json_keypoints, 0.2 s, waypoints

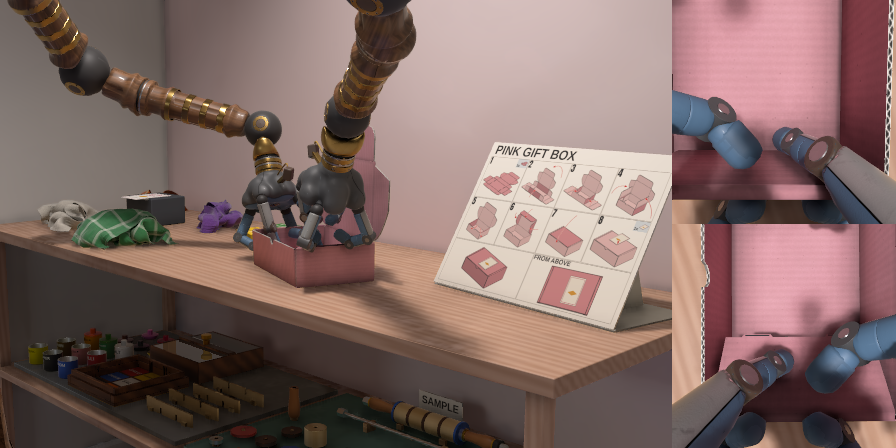R 607 -57 72, 9 45 -89, 59 -74 -32, 16, tips 0 -2 179, 34 0 132, 0 34 132, -34 0 132. L 630 128 20, -8 -40 -91, -80 -52 30, 14, tips 0 0 178, 34 0 132, 0 -34 132, -34 0 132. Base. Camera -323 -1514 373, 55 82 -15, 83 -55 0
{"right": {"points": [597.2, -110.8, 178.5, 596.8, -43.4, 77.6, 618.0, -70.2, 66.1], "thumb": [0.0, -1.6, 179.3], "index": [33.9, 0.4, 132.4], "middle": [0.4, 34.1, 131.9], "ring": [-34.4, 0.2, 132.2]}, "left": {"points": [638.7, 176.5, 129.9, 615.7, 119.4, 25.4, 643.3, 137.3, 15.3], "thumb": [0.0, -0.1, 178.3], "index": [34.4, -0.2, 132.0], "middle": [-0.2, -34.1, 131.8], "ring": [-34.3, -0.4, 132.3]}, "base": [0.0, 0.0, 0.000]}

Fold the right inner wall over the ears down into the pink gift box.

{"right": {"points": [599.3, -95.4, 175.0, 596.9, -45.0, 64.8, 616.1, -71.0, 57.5], "thumb": [0.0, 0.2, 178.3], "index": [34.6, 0.4, 132.6], "middle": [1.1, 33.4, 132.3], "ring": [-32.6, -2.2, 131.6]}, "left": {"points": [638.0, 175.6, 123.5, 614.3, 118.2, 19.2, 643.9, 137.3, 8.4], "thumb": [0.0, 1.9, 179.6], "index": [34.5, -0.2, 132.0], "middle": [0.6, -34.6, 132.7], "ring": [-34.0, 0.3, 132.5]}}
